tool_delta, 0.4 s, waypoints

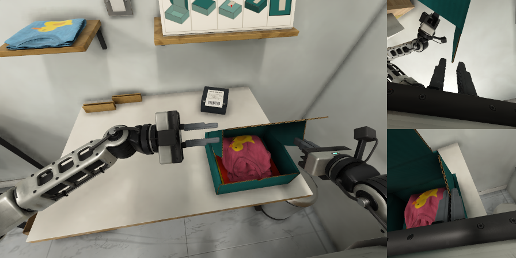R 308 390 278, -10 47 88, 99 4 10, 2. L 44 288 230, 99 -9 5, -10 -62 77, 21. Base. Head -8 50. Camera 1346, 0 77 64, 100 0 0

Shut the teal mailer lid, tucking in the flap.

R499500500500500500501 L500502500497499498500
